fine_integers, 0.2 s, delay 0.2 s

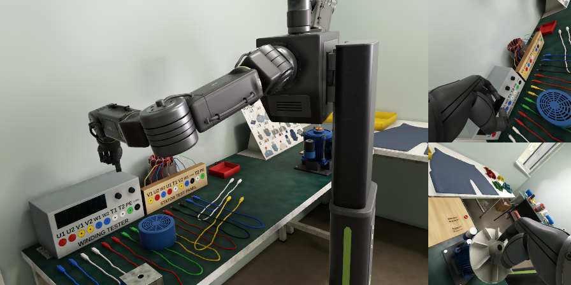R 166 -546 287, 0 4 -100, -99 -15 0, 11, tips 13 23 105, 12 55 105, 6 38 53, -9 35 47, -18 35 43. L 503 321 267, 0 0 -100, -76 65 0, 10, tips 14 -23 90, 15 -56 92, 6 -36 63, -9 -34 55, -18 -33 50. Base. Camera -230 1015 627, 48 -83 -29, -88 -48 -8
16623,-54627,28740,-23582,20361,440,1123,1252,2255,10457,1240,5486,10544,569,3790,5273,-878,3520,4739,-1834,3543,4290,50329,32110,26715,13048,-28574,-22,1046,1412,-2308,9031,1451,-5600,9176,551,-3626,6253,-864,-3401,5536,-1791,-3305,5029,0,0,0

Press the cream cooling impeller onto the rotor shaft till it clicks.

11326,-53105,24910,-20888,23431,-22,0,1463,4315,9820,1581,3415,9771,567,3795,5270,-893,3530,4725,-1802,3551,4293,50304,32098,26732,13044,-28570,-4,1049,1399,-2291,9032,1452,-5606,9172,469,-3634,6223,-875,-3421,5538,-1789,-3301,4974,-4,-3,0
